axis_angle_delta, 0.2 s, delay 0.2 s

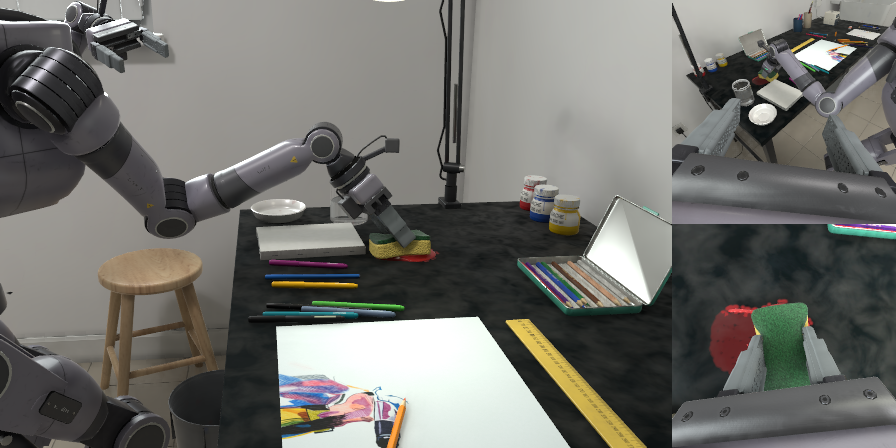R 488 -521 783, 37 -52 -77, -59 -77 23, 43. L 399 50 1062, -1 -94 -33, -97 9 -23, 94. Camera -412 -1098 1158, 74 59 -32, 62 -78 0

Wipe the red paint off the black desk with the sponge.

right position: -2.7 -3.0 0.6; rotation: 0.81 -0.59 -0.03 9.9; gripper: 4.1
left position: 0.0 0.0 0.0
